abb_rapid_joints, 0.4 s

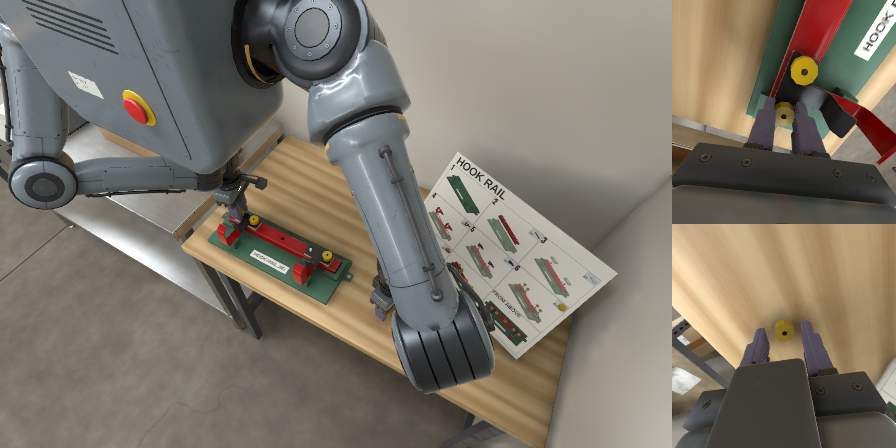R joints -46 43 -11 104 -26 -43 -15, 95 -362 30, 0 0 -100, 97 -26 0, 42. L joints -39 3 -30 109 44 -66 85, 136 127 68, 0 0 -100, -98 -20 0, 24. Torso joints 715. Base. Camera -300 -445 917, 51 30 -81, 50 -87 -1
T_ROB_R: MoveAbsJ [-45.8,43.2,-11.3,104.0,-26.4,-43.5,-15.3], vmax, fine, tool0;
T_ROB_R: g_MoveTo 41.6;
T_ROB_L: MoveAbsJ [-39.3,3.0,-30.0,108.9,44.5,-66.1,85.1], vmax, fine, tool0;
T_ROB_L: g_MoveTo 23.5;
Set_torso [715.2];
Set_base [0.0,0.0,0.0];

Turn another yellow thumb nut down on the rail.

T_ROB_R: MoveAbsJ [-44.3,42.3,-12.7,101.6,-25.1,-42.7,-16.8], vmax, fine, tool0;
T_ROB_L: MoveAbsJ [-35.7,13.3,-36.3,109.9,35.0,-70.1,71.5], vmax, fine, tool0;
T_ROB_L: g_MoveTo 0.0;
Set_torso [714.4];
